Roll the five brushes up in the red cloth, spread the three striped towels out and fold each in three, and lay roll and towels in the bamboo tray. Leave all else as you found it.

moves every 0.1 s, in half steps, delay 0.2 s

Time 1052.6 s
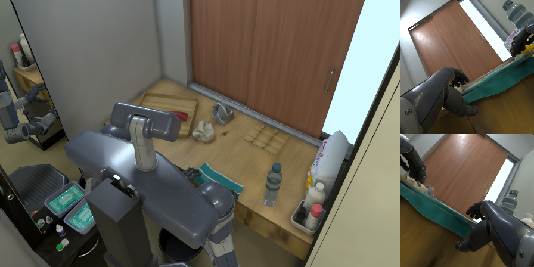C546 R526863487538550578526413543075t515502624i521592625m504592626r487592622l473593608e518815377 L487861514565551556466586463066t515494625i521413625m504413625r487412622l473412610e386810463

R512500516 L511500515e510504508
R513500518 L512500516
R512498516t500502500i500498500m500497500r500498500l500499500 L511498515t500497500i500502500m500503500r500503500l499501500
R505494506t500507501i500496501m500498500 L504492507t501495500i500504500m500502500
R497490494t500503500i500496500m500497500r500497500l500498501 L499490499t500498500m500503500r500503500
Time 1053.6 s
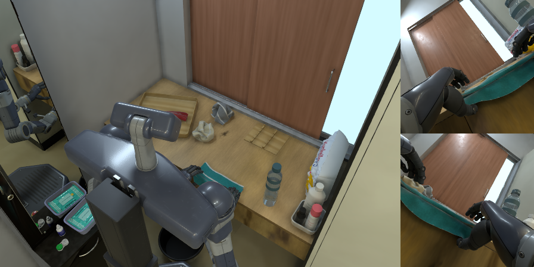C546 R528861489538550578526414543061t515511625i521586626m504588626r487586622l473587609e518815377 L490859517565550556466586463057t515489625i521418625m504416625r487419622l473419611e388810464

R496484493t500504500i500495500m500495500r500496500l500496500 L497494497i500505500m500505500r500505500l500504500
R500486500i500496500m500495500 Lt500496500m500505500l500505500
R505490506t500504500i500495500m500495500r500495500l500496500 L500496500t500496500i500503500m500504500
R509494510m500495500 L504496504t500494499i500502500m500501500r500505500l500507500
R508496512t500502500i500499500m500499500r500495500l500496500 L505496506t501486497i500507499m500503499r500506500l500506500
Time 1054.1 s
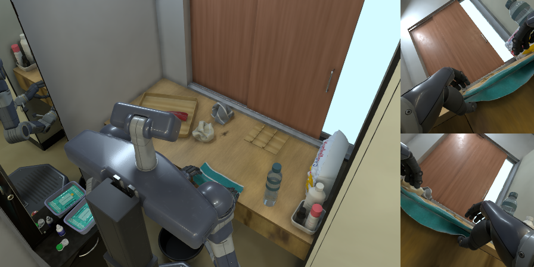C546 R527857488538550578526414543052t515514624i521579626m504582626r487580622l473581609e520813374 L489858516566551556465586463044t515483625i521425625m504425625r487424622l473422609e386809463

R505498506t500510499i500495499m500497499r500496500l500495500 L503498503t500497500i500502500m500502500r500503500l500503500
Rt500503500i500497500l500497500 Lt500503500i500499500m500501500r500497500l500497500
Rt501511499i500493499m500495499r500496500l500496500
Rt500496500i500502500m500499500r500503500l500503500 Lm500499500
Li500499500
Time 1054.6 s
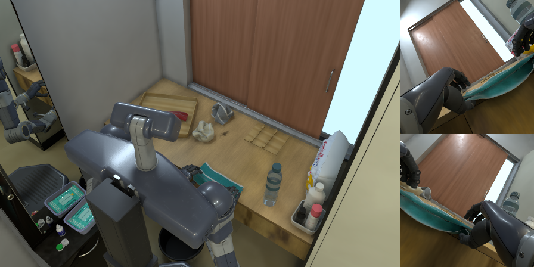C546 R528857490537550578526414543040t515521624i521574625m504577625r488574622l473576609e519814375 L490857518566551556465586463038t515480624i521427625m504426625r487426622l473424609e387810463

Rt499493501
hold
Rt500499500
hold
Rt500503500i500498501m500498501r500498500l500499500 Lt500499500i500501500m500501500r500501500l500501500
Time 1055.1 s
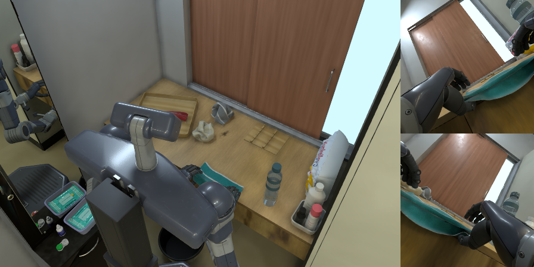C546 R528857490537550578526413543046t515516625i521576625m504577625r487577622l472579609e519814375 L490857518565551556466586463040t515481624i521426625m504426625r487425622l473423609e387810463

R500502500494500503500t500506500i500498500m500499500r500495500l500495500 L501500501493500507500t500496500i500502500r500506500l500506500
R503504503485500508500t500501500i500499500m500499500r500498500l500499500 L503502503485500513500t500499500i500501500r500501500l500501500
R503502503481500512500t500505499i500497499m500498499r500494500l500494500 L504500504481500517500l500499500
R501502501480500513500t500501500i500499500m500499500r500499500l500499500 L505500506478500520500i500499500m500499500r500497500
R503504503478500512500t500505500i500498500r500497500l500496500 L505500506476500521500l500498500e496498474
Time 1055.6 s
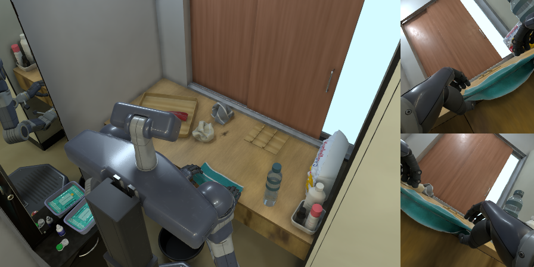C546 R529858491535559573530419551040t515520624i521575625m504575625r487574622l472576610e520813373 L490858518561561551458579455037t515479624i521427625m504427625r487427622l473425609e385809462

R501504504478500512500t500499501m500499501r500501500l500501500 L506502503476500521500e506504465
R500502503481500512500t500502500m500499500r500497500l500497500 L504504502482500519500
R500502500487500509500t501510498i500494499m500496499r500497500l500497500 L503502503487500515500m500501500
R500502500491500505500t500499500i500499500m500498500r500501500l500501500 L501500501493500507500e522506461
Rt500497500 L501498499e517504474
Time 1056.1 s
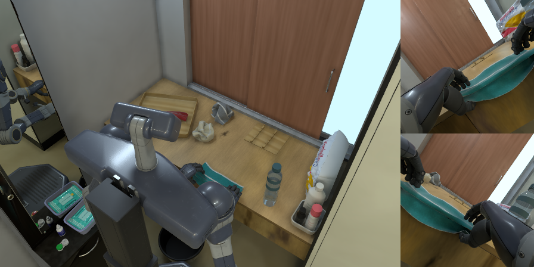C546 R529860491527574561539434564033t515524624i521572625m504573625r488570622l472572610e517813370 L491860519547580537446560441039t515480624i521426625m504426625r487426622l473423609e387810451

Le512502478
R499500499
Le512502484
Ri500501500r500498500l500498500 L499500499499500501500r500503500l500503500
R501504499494500503500t500506500i500498500m500498500r500494500l500495500 L500504500493500507500r500501500l500501500
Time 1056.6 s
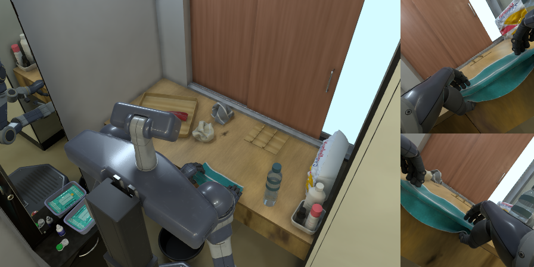C546 R529860491527576560539435565035t515522624i521571625m504572625r487572622l472574610e517813370 L491860519547580536445559441038t515480624i521426625m504427625r487426622l473423609e390811447

R500504500491500505500t500503500m500497500r500497500l500497500 L501504501491500508500t500498500i500503500m500502500r500502500l500503500
R499500499t500504500m500498500r500496500l500496500 L500498500t500495500r500504500l500504500
R496498496501500499500t501513497i500493499m500495499r500497500l500497500 L497498494501500499500t501485498i499507499m500504499
R495498494506500497500t502522493i499488497m500493498l500496500 L493500493506502495500t502476494i499512497m500506498r500504500l500504500
R495498494506500497500t502523493i499487497m500492498r500497500 L492500494507500493500t502477493i499512497m500507498r500504500l500504500
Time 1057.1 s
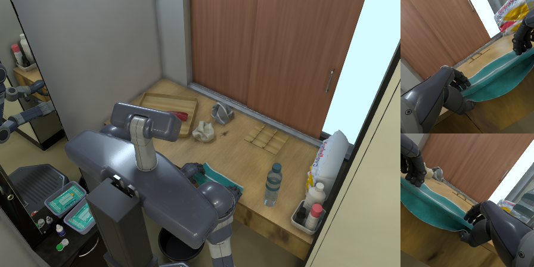C546 R529861491525578557540438567026t515528624i521568625m504569625r487567622l472569610e516813370 L491861519544583533444555438030t515474624i521430625m504429625r487430622l473428609e395811440

R499498496504500496500t501514495i500493498r500497500l500497500 L493498495507500493500t501486495m500506499r500505500l500505500
R502500496507500496500t500505499i500498500m500497500r500496500l500496500 L496496498509500492500t500496499i500501500m500503500r500505500l500505500
R502500496509500495500t499498501i500501501r500496500 L497498497509500492500t499504502i501498502m500501501r500504500l500504500
R500500497507500496500t499494503i500502502m500501501l501497500 L497498497509498492500t498507503i501497502m500499501r500503500l500503500
Rt499495502i500501501m500500501r500498500l501498500 Lm500500501r500503500l500503500
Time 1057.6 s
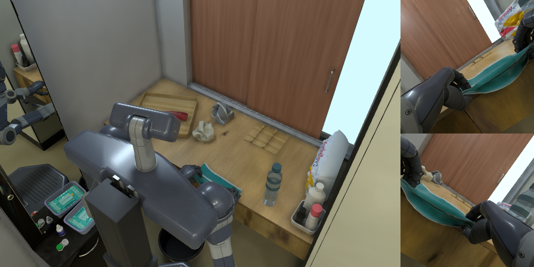C546 R528860490527574561538433564005t517541620i521560623m504562624r487562622l472564610e518812370 L490860518549578538446562443007t517459620i520440623m504436623r487436622l473434609e388810448

R500500497501500499500t499498501r500498500l500498500 L499500496503500497500t499501501i500501500m500501500
Rt500502500i500498500m500498500r500497500l500498500 Lt500497500i500502500m500502500r500502500l500502500
Rt500504499i500497499 L499498499m500502500
Rt500499501i501500500m500499500l500498500 L500498500t500498500r500502500l500502500
Rm500499500r500498499 Lt500501500m500501500r500502500
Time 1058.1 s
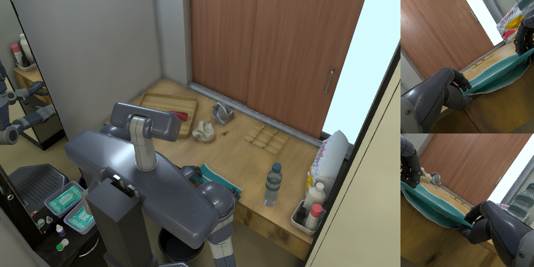C546 R528860490529572563537431562008t516538622i521560625m504562625r487559622l472560610e519812370 L490860518552575541449566445010t516463623i521439624m504437624r487440622l473438609e386809450

Ri500501501 Lt500503501r500502500l500502500
hold
Rm500499500r500498500l500499500
Rt500499500
Rr500497500
R499500499r500498499 L497498497501500499500
R496498496t500499501r500501499l500503500 L495498494503500497500t500499500m500501501
R495498494499500501500t500498501r500503499l500505500 L493500493506500495500t500495498i500502499m500502500
R496498493r501504500 L493500493506500495500t500493498i500504500m500503500r500501500
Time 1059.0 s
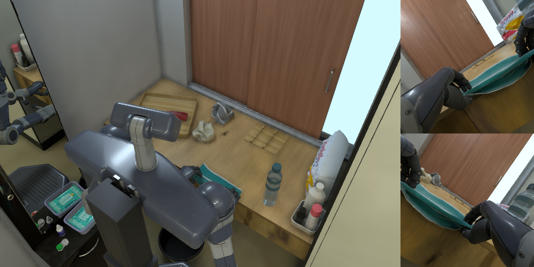C546 R528860489529572563537431562011t515535624i521561625m504561625r487558622l472558610e519812370 L490860517552574542449566445012t516465624i521439624m504438624r487442622l473441609e386809450

R496498493499500501500 L493500493504500496500l500501500
R496498493r500501500 L495498491503500497500
R495498491 L495498491t500499500r500502500l500502500
R495498491t500502500i500499500m500499500r500498500l500497500 L495498491501500499500m500501500
R495498494t500505500i500496500m500495500r500495500l500494500 L495498494t500496499i500503499m500502499r500502500
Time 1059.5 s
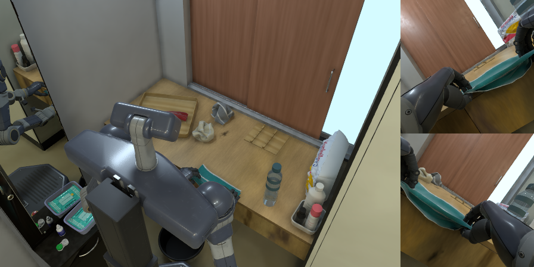C546 R527860488528573562537432563013t515533624i521561625m504561625r487561621l472563610e519812368 L488860515555571545452570448004t516460622i521442625m504441625r487443622l473442609e384808452

R496498496501500499500l500494500 L496498496t500495499i500504499l500501500
R499498496504500499500t500505500i500495500m500495500r500495500l501494500 L497498497499500501500m500502500
R499500496506500497500t500505500i500495500m500494500r500495500l501494500 L497498497m500502500r500501500
R497500497t500505500i500495500r500495500l500494500 Lt500495499i499504499m500503500r500502500l499501500
Rt500506499i500494499m500494499r500495500l500494499 Li499505498m500503499l499502500
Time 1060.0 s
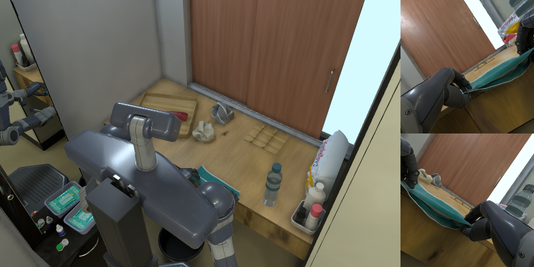C546 R526860487529571564536430561003t515538625i521556626m504556626r487555622l472555610e520811368 L487859515555571545452570448002t516459622i521442625m504442625r487445622l473443609e383807451

Rt500508499i500492499m500492499r500495500 Lm500503499
R500502500500500500500t500503499m500497499r500495500 Lt500495498i500506498m500503499r500502499l500502500
R500502500t501512496i499492497m500495497
Rt502524492i499486495m501492496
Rt503533486i498483493m501490495
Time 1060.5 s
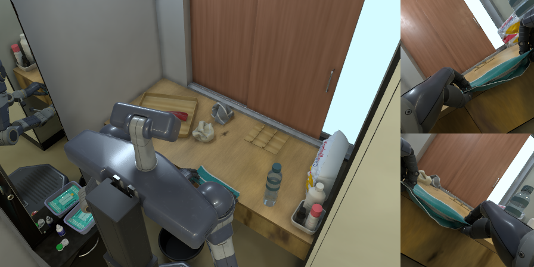C546 R526859486529570565536429561002t515537626i521554627m504554627r487548622l472549609e520811368 L487859514555571545452570448000t516458622i521443625m504443625r487447622l472446609e383807451

hold
Ri498481492
hold
hold
L499502501
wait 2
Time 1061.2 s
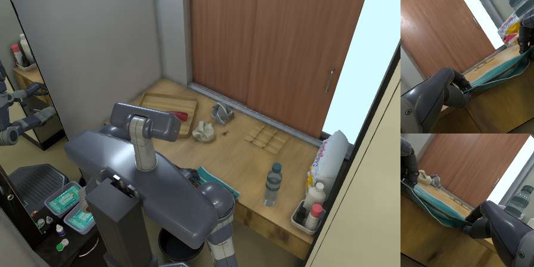C546 R526859486529570565536429561000t515539626i519555627m505554627r487548622l472549609e520811368 L487859514555571545452570448000t516458622i521443625m504443625r487448621l472446609e383807451

R501486501 L503484503
R504472504 L504470504
R505462506m500490495 L505462506
R508458506 L505458509
R508456509 L508456512
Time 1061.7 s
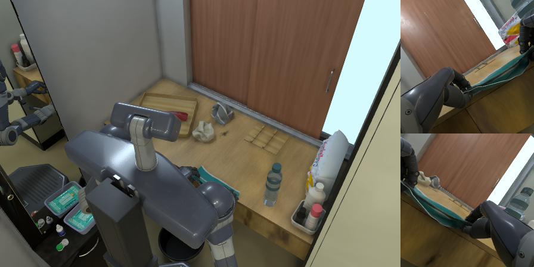C546 R527854488529571564536429561000t515539626i519556627m504554626r487548622l472549609e520811367 L488854516554571545452570448000t516458622i521443625m504444625r487448621l472446609e382807449

R511454515500502500500 L511454515499502501500
R513452518 L513450518
R515450519499502501500 L514450522
R516452521 L517454522499502501500
R517458525 L517458525
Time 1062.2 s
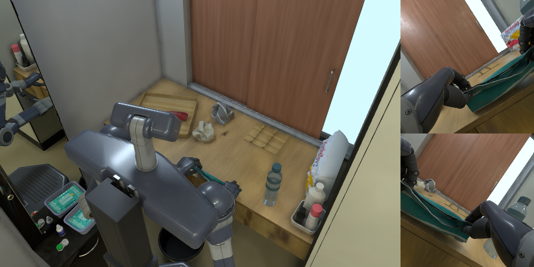C546 R529843491530571564537430561000t514539626i519556627m504554626r487548622l472549609e518811366 L491843520554572543451569447000t516458622i521443625m504444625r487448621l472446609e385808445

R518464529 L517464531t500493498
R520468534499502501500 L521468535t500495498
R522474539 L522474542
R523478544 L525478548499502501500t500494498
R526478549500502500500 L529478552
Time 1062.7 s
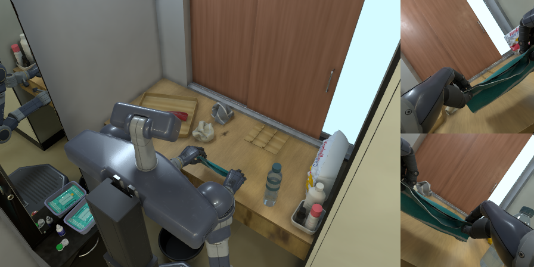C546 R535832501530572563538431561000t514539626i519556627m504554626r487548622l472549609e511815374 L497832530554572543450569447000t516458622i521443625m504444625r487448621l472446609e400813441

R530476554499502501500 L531476558499502501500t500493498i499506498m500503499
R531476558499502501500 L532476560t501491497i499507498
R531474561497502500500 L534474564t500493498i499506498
R534474561497502500500 L535474565499502501500t501490496i500508497m501504498l500501500
R534474561 L536474567t501493498i500507498m501503499r500501500
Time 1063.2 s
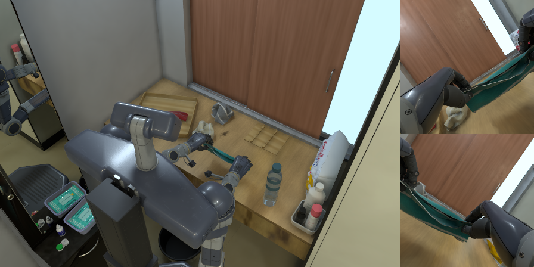C546 R544826517530574561540433562000t514539626i519556627m504554626r487548622l472549609e502818393 L506827546554574540448567447000t516458623i521443625m504444625r487448621l472446609e417818453

R534472564500502500500 L538472568499502501500t501490496i500508497m500504498
R534472564499502501500 L538472568t501488495i499510497
R534472561499502501500 L535472565499502501500t501485494i499511496m500505498
R532472560499502499500 L534474564t502483492i499512495m501506497
R530474557499502499500 L534474561t502480491i499514494e539476564
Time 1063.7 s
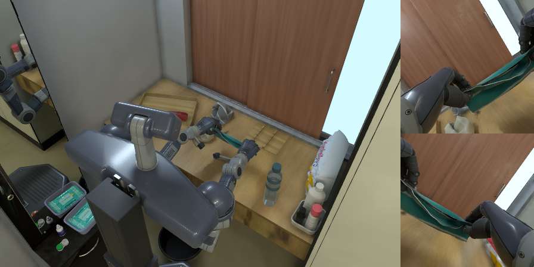C546 R554819535530575559542434562000t514539626i519556627m504554626r487548622l472549609e499815417 L517820566554575537446565447000t516458623i521443625m504445625r487449621l472447609e433816471

R530476554499502501500 L533476557501500501500
R527478548499502501500 L529478552500502503500m500506497
R526480544 L527480548
R523482541500502500500 L523480544
R519482536 L521482538500500500500
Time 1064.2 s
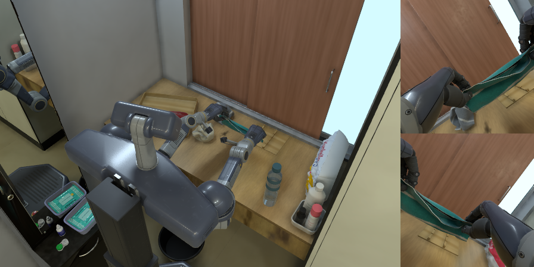C546 R561814549530576558544435563000t514539626i519556627m504554626r487548622l472549609e502808432 L525815581554576536444564447000t516457623i520443625m504445625r487449621l472447609e442810484

R512488519 L512488522
Lt501487495i500511497m500504499
R499498496500500500500 Lt501490496i500509497
Lt501494498i500507498m500503499r500501500l500501500
Lt500492498i500507498
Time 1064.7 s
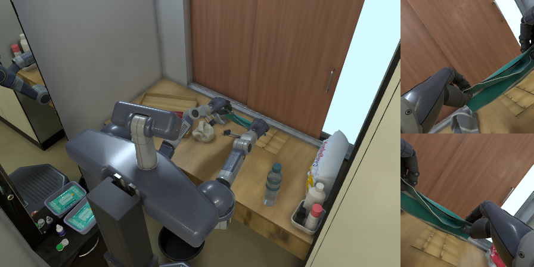C546 R565811556531576557544435562000t514539626i519556627m504554626r487548622l472549609e505803440 L529812588553577536444564447000t516458623i521443626m504445625r487449621l472447609e446805492

hold
hold
Li499508497m500504499r500501500l500501500
Lt500491497
Ll500501500
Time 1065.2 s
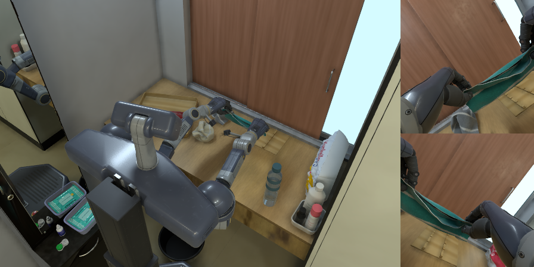C546 R565811556531576557544435562000t514539626i519556627m504554626r487548622l472549609e505803440 L529812588553577536444564447000t516458624i521443626m504445626r487450621l472448609e446805492

Lr500501500l500501500
L500498497i499509497m501504498
B500501504
B498504518
Li500509497 B497507536
B495510550
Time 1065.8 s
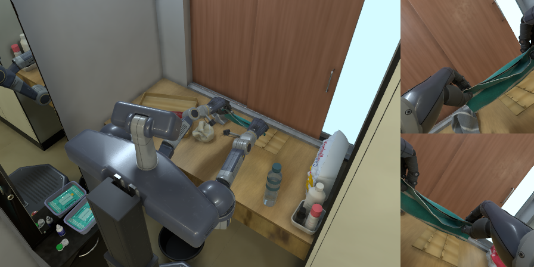C546 R562812558529576558543436563000t514539626i519556627m504554626r487548622l472549609e503803442 L525812589552577537445564446000t516458624i521443626m504445626r487451621l472449609e444805492

B494511557
B494511558
B496510551
B497508538
B498504520
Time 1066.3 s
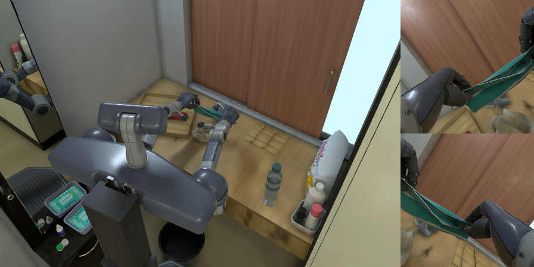C546 R522811578517576562529435571000t515539626i519556627m504553626r487547622l472549609e489803452 L480812602544576547457564436000t516458624i521443626m504445626r487451621l472449609e421805490

B500501511
B501502519
B502506536
B502508551
B503510559
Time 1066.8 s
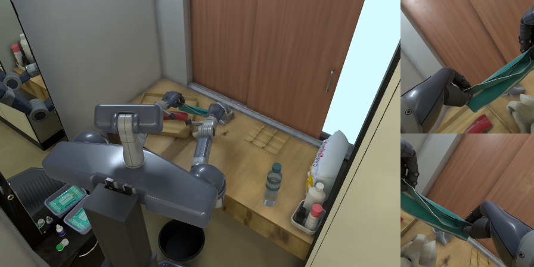C546 R506812586511576564523435573000t515539626i518556627m504553626r487547622l472549609e484803457 L462812605539577551463564433000t516458624i522443626m504445626r487451621l472449609e412805488

B503510561
B502509556
B502507545
B501504529
B500501512
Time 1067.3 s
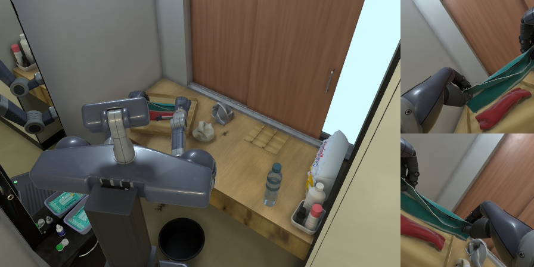C546 R461811598498576565506435576000t515539626i518556627m504553626r487547622l472549609e468803468 L414812607528577558478564426000t516458624i522443626m504445626r487451621l472449609e392805483

hold
hold
hold
hold
hold
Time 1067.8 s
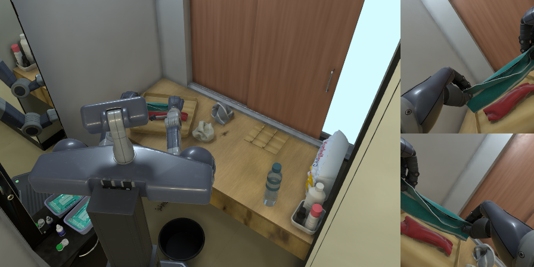C546 R458812598496576565505435576000t515539626i518556627m504553626r487547622l472549609e467803468 L411812607527577558480564426000t516458624i522443626m504445626r487451621l472449609e390805482

hold
hold
hold
R501502499 L501502499
R500514497e500514503 L500514497e500514503
